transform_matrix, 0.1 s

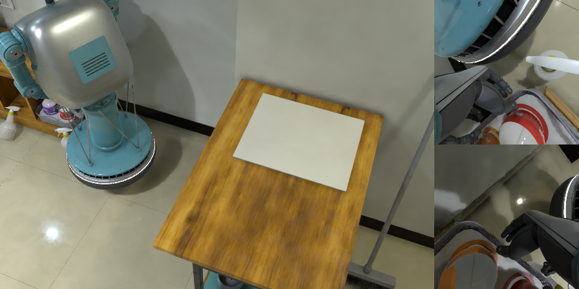R 411 -135 188, 47 23 -85, -76 -38 -53, 20, tips 15 29 124, 21 64 126, 4 64 125. L 340 14 189, 57 4 -82, 71 48 51, 20, tips 15 -29 125, 21 -64 126, 4 -64 125. Base. Camera -1551 676 2151, 47 -44 -77, -68 -73 0
right matrix: 0.441 -0.761 0.475 0.411 -0.897 -0.376 0.231 -0.135 0.003 -0.528 -0.849 0.188; gripper: 0.020; thumb: 0.015 0.029 0.124; index: 0.021 0.064 0.126; middle: 0.004 0.064 0.125
left matrix: -0.415 0.712 0.567 0.340 0.877 0.479 0.040 0.014 -0.244 0.514 -0.823 0.189; gripper: 0.020; thumb: 0.015 -0.029 0.125; index: 0.021 -0.064 0.126; middle: 0.004 -0.064 0.125
base: 0.000 0.000 0.000

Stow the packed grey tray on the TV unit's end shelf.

right thumb: 0.016 0.029 0.125; index: 0.021 0.064 0.125; middle: 0.004 0.065 0.126
left matrix: -0.413 0.711 0.569 0.340 0.878 0.478 0.039 0.014 -0.244 0.515 -0.822 0.189; index: 0.022 -0.064 0.126
base: -0.010 -0.002 0.000
